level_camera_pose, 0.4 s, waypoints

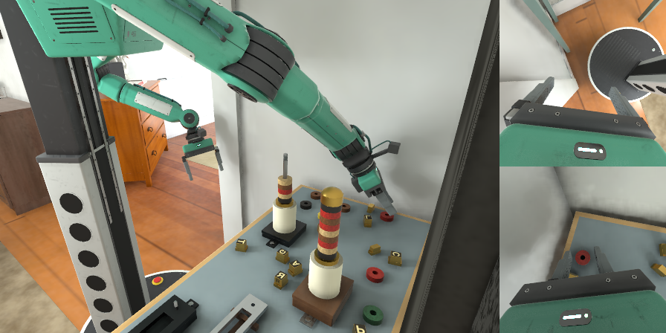R 359 428 690, 58 80 -15, -24 -1 -97, 45. L -181 477 1035, 26 92 -31, -92 14 -37, 110. Base. Camera 1254, -1 40 91, 100 3 0
R590607423558580485476499403045 L455619509526592469408514463110 B500500500

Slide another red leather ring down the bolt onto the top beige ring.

R590614423560578484476499403045
